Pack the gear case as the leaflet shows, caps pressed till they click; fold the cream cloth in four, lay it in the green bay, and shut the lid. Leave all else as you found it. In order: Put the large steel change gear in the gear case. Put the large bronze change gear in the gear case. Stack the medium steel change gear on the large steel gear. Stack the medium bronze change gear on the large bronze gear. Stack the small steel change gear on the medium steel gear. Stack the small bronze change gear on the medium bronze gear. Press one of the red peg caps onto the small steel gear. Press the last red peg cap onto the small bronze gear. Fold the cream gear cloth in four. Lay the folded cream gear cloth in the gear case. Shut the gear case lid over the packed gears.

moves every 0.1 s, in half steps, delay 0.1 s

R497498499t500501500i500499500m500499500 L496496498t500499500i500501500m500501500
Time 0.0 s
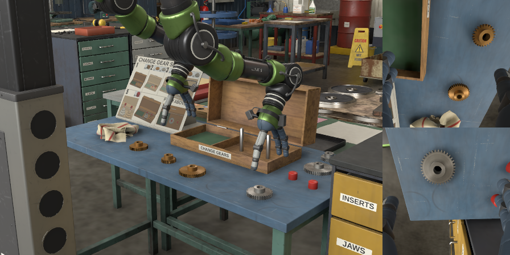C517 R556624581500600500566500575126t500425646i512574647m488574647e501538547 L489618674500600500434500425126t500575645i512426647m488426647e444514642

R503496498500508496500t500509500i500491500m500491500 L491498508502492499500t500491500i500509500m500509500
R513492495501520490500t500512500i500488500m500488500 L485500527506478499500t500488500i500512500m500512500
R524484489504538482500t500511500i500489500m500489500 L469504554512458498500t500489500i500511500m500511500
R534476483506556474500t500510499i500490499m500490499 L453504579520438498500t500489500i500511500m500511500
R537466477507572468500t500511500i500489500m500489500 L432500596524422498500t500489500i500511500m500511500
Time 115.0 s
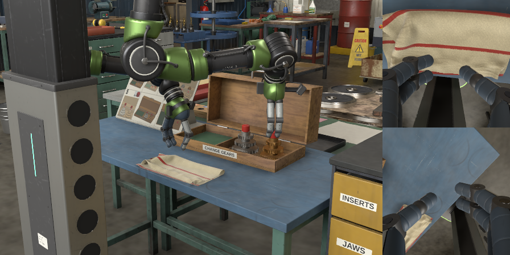C517 R557602578500600498497498400024t500479645i512520647m488520646e472546544 L490629631498600501573502432034t500526645i512475646m488475647e398547622

hold
hold
hold
R499510499e500510500 L499510499e500510500
R497524500e500526500 L499524499e500526500
R497544500e500544500 L497544500e500544500
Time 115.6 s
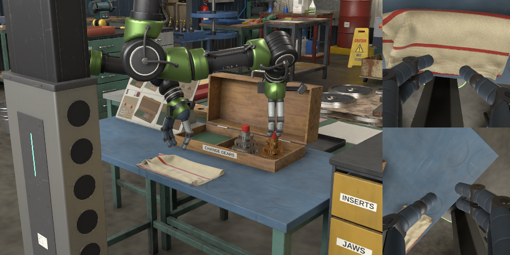C517 R558602578500600498497498400024t500479645i512520647m488520646e472547544 L490629631499600501573502432034t500526645i512475646m488475647e398548622

R497560500e500554500 L497560500e503554500
R499566499e500558500 L497568500e503558500
R499564499e500558500 L499564499e503558500
R499560499e500558500 L500560500e500558500
R499558499e500558500 L500556500e500558500
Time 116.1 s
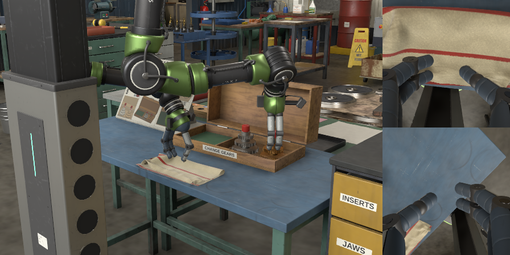C517 R557613578500600498497498400024t500479645i512520647m488520646e472558544 L490641631498600501573502432034t500526645i512475646m488475647e398558622

R497550500e500558500 L499550499e497558500
R497534500e500548500 L499534499e496548499
hold
hold
hold
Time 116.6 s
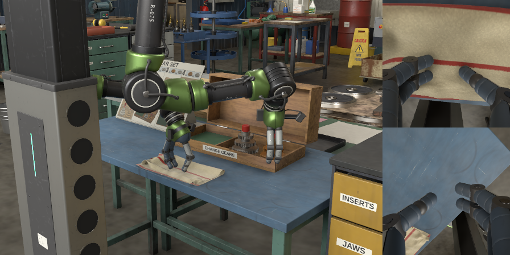C517 R557621578500600498497498400024t500479645i512520647m488520646e472566544 L490648631499600501573501432033t500525645i512475646m488475646e398566622

Lt500501501
R500500500
hold
Lt500500501i500501500m500501500
Lt500496500i500505500m500505500
hold
Lt500496500m500505500
Lt500496500i500505500m500505500
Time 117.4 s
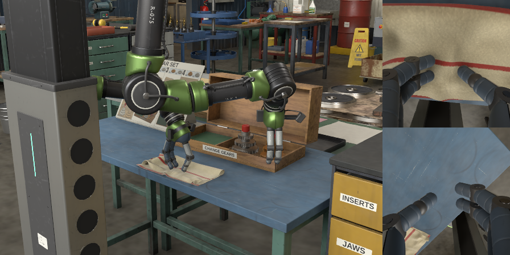C517 R557621578500600498497498400024t500479645i512520647m488520646e472566544 L490648630499600501573501432027t500523645i512478646m488479646e398567622

Lm500504500
Lt500497500i500504500m500504500
Lt500497500i500504500m500504500
Lt500497501i500504500m500504500
Lt500497501i500504500m500504500
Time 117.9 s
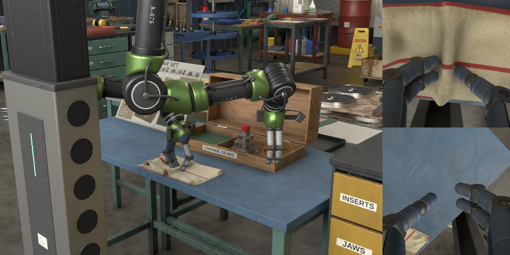C517 R557621578500600498497498400024t500479645i512520647m488520646e472566544 L490648631499600501573501432017t500518645i512484646m488484646e398567622

Lt500497501i500504501m500504501
Lt500496500i500504500m500504500
Lt500496500i500505500m500505500
Lt500496500i500505500m500505500
Li500505500
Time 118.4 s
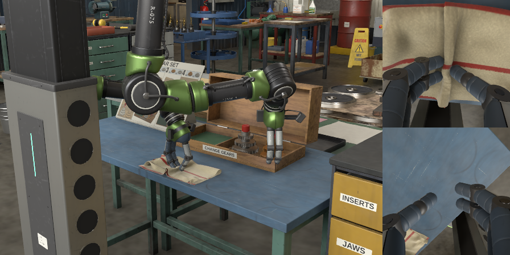C517 R557621578500600498497498400024t500479645i512520647m488520646e472566544 L490648631499600501573501432006t500513645i512489646m488490646e398567622

Lt500501500i500505500m500505500
Li500506500m500506500
Lt500501500i500506499
Li500506499m500501499
Lt500496499i500503498m500503498
Lt500491497i500506497m500506497
Lt500488495i500509496m500509496
hold
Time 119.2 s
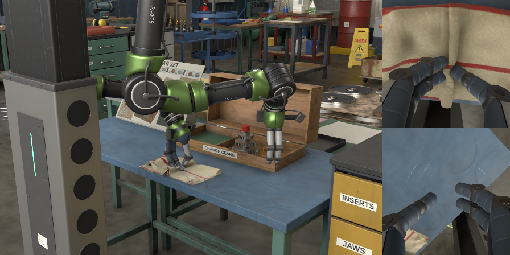C517 R557621578500600498497498400024t500479645i512520647m488520646e472566544 L490648631499600501573502432002t500513644i512494646m488493646e398567622

Lt500490496
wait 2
L496484501
L496460504
L496430510
L496408510
